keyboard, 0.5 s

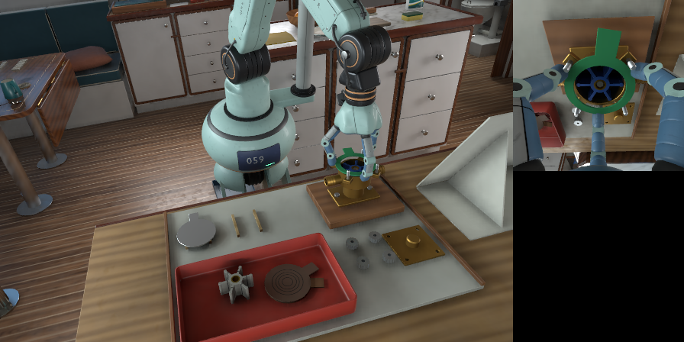R 180 471 694, 0 100 0, 95 0 -31, 83, tips 0 -48 146, 45 25 146, -43 24 147. Base. Camera 593, -5 56 82, 100 8 0

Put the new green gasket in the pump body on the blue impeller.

> f5 z3 thumb 0 -9 1 index 12 9 1 middle -8 4 1
